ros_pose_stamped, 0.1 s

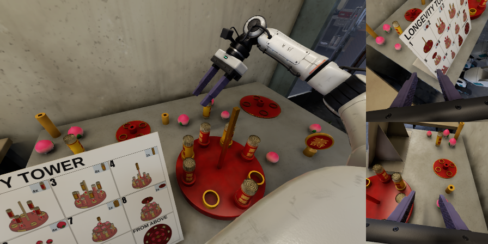R 503 -345 198, 15 61 -78, 97 -24 0, 63. L 326 360 228, 29 -50 -82, -86 -50 0, 52. Base. Head -32 42. Camera 141 -44 494, 63 -39 -67, -53 -85 0
right_pose: {position: {x: 0.5026, y: -0.3453, z: 0.1975}, orientation: {x: -0.743, y: -0.581, z: -0.261, w: 0.206}}
right_gripper: {position: 0.0629}
left_pose: {position: {x: 0.3259, y: 0.3602, z: 0.2284}, orientation: {x: 0.826, y: -0.475, z: 0.263, w: 0.149}}
left_gripper: {position: 0.0518}
base: {forward: 0.0000, left: 0.0000, turn_left: 0.000}
head: {pan: -0.558, tilt: 0.732}

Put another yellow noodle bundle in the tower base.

right_pose: {position: {x: 0.5322, y: -0.3837, z: 0.1807}, orientation: {x: -0.768, y: -0.555, z: -0.258, w: 0.188}}
head: {pan: -0.557, tilt: 0.732}
